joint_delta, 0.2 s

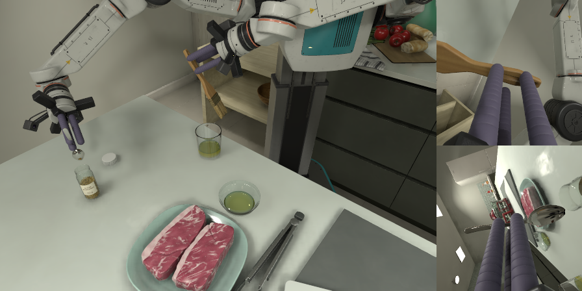R joints 148 63 -35 57 84 -89 -33, 574 -773 186, 86 43 -28, 0 -56 -83, 12. L joints 118 -19 73 67 13 -47 63, 389 -473 291, -38 -77 -52, 25 -62 74, 27. Torso joints 775. Camera 1144 -453 620, -77 3 -63, 6 100 -2

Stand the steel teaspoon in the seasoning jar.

R467535558465500482507495 L471487495511484614458473
